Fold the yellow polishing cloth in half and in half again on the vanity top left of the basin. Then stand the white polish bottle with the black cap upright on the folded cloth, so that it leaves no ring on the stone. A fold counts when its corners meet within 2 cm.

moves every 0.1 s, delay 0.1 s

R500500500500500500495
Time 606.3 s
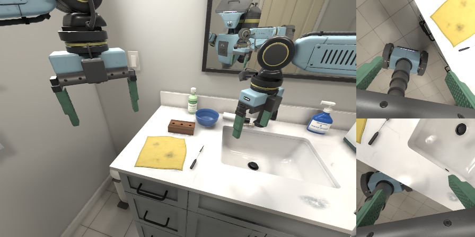C533 R555570341500600500588500548110e616516298 L462546320500600499588500547110e416502262

R501503500 L500501501
R503509499501501500487 L501503502501501500492
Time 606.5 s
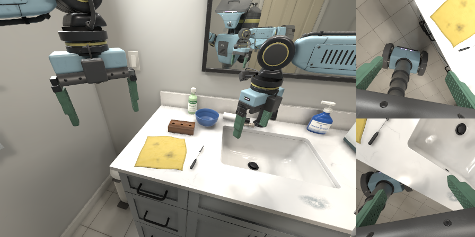C533 R555570341500600500588500548105e616516298 L462546320500600499588500547110e416502262

R505518499501503500500 L502507503502502500500
R508527498501504500487 L503510505503503501489
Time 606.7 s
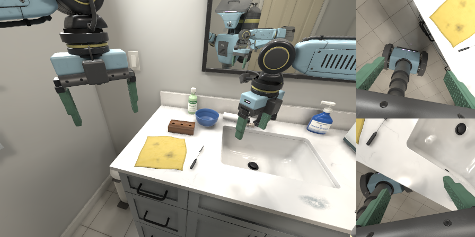C533 R556573341500600501588499547093e617518298 L463547321500600500589500546102e416503263

R510537497502504500500e509517493 L504513508504504501500
R511545497503505500490e507499489 L506517509505505501492
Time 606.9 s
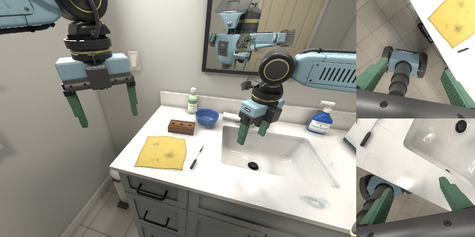C533 R558580340500600502590499544080e619524298 L463549322499600503590499544094e416503263

R510545498503506500500 L506520510506506501500
R506541500502506500495 L506523513507507502492
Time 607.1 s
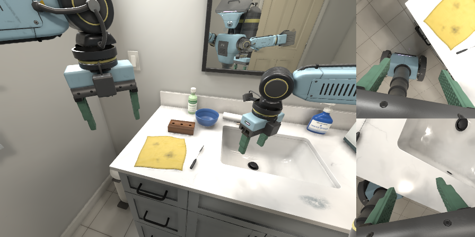C533 R560590340500600504592498540070e620524296 L465553324499600507592498540086e416505264

R496533507502506500500 L507525514508507502500
R485524513503507501496 L508527514508507502492
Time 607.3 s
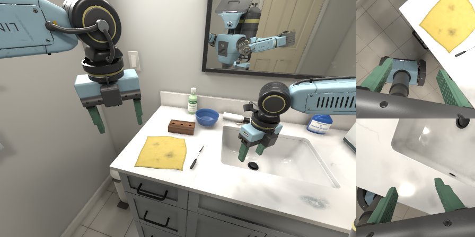C533 R561598340501600506593497536065e621525296 L466558327498599512594498535078e416507265

R477514518503507501500e492579518 L508525513507507501500
R473505520503506500500e481584520 L507521512506507501500
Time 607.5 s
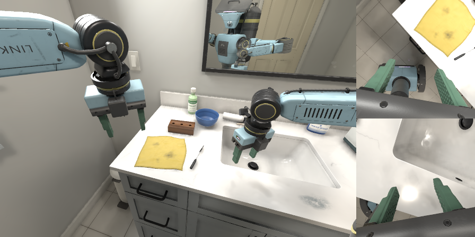C533 R557603344500600508595497531061e620535299 L468564330498598518595497530070e416509266

R470500521503505500495 L506518511506506501492
R465499524503505500500 L506520511507506501500
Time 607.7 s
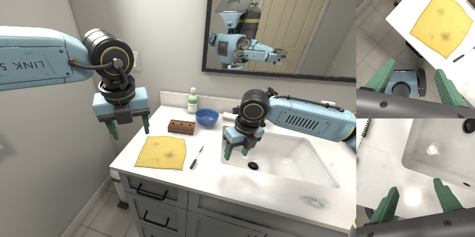C533 R551603348500600510596497527056e616554303 L469569332498597523597496525063e416512267

R459499526503506501495e457533529 L507524513508507501492
R456499529503506501500e457514531 L508526514508508502500
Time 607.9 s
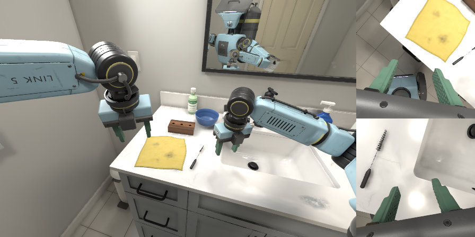C533 R543603354500599512597497523051e608566309 L471573335498596528598496520055e416514269

R456499530503507501496e458505529 L508526514508508502492
R456498529504507501500e456505526 L509525514508508502500
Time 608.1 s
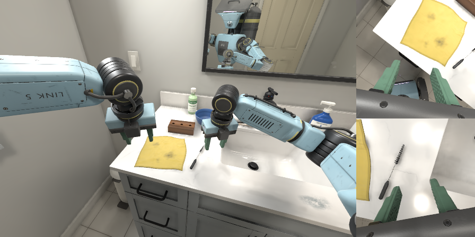C533 R533603360501599514598497518047e598569316 L473579338499594534599496514047e417516270

R457498529504507501495 L508525514508507501491
R457499530504507501500 L508526514508507501500
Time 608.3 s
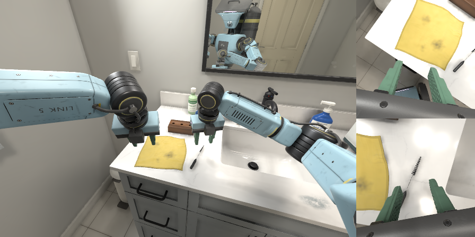C533 R524602367501599516599497512042e588570322 L475585341500592539600497507039e418519271

R457500529503506501496 L508525513508508502495
R457499529503506502500 L508525512507507502500
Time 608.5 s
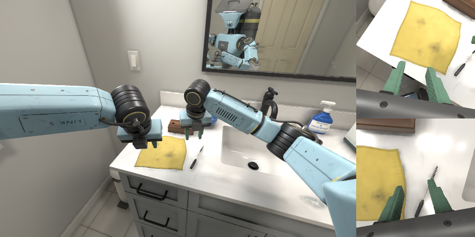C533 R514602373502598518600497507038e578572326 L476590344501589545600497502032e419523272

R457499529504507502495 L507525511506506501500
R458500529504507501500 L506524509505505500500
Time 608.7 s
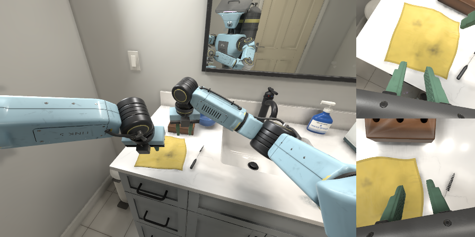C533 R505602379502598520600498502033e567571330 L478596347503587549600499497032e420526274

R459501528504506501500 L504523507504504501500
R465506524503505502500 L503521505503503501500
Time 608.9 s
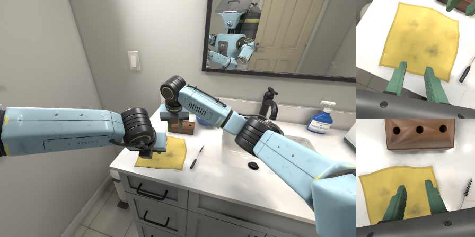C533 R496602386503597523600498497033e556570331 L479601348504585552600499493032e421530275

R472512520502504502500 L502518503502502500500
R481518514502503501500 L501514501
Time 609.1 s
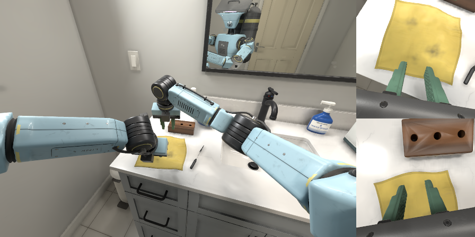C533 R489603391503597524600499493033e546567332 L480606349505584554600500491032e422533275

R489520508 L500512500
R496518504501501501500 L501508500
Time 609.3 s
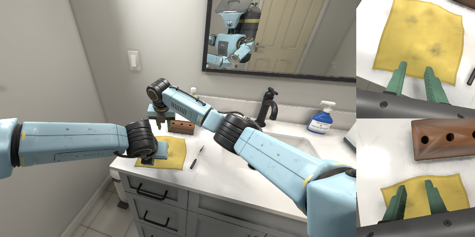C533 R485607393503597525600499491033e540567332 L480609349505584554600500490032e423535276

R500513502 L500505500
R501507500 L499503500
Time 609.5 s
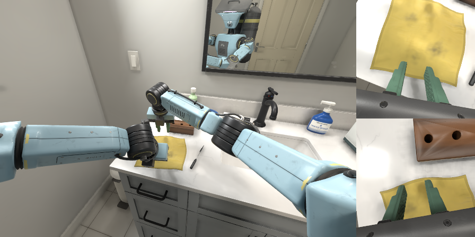C533 R484610394503597526600500491033e538568331 L480610349505584554600500490032e423536276

hold
R500501500
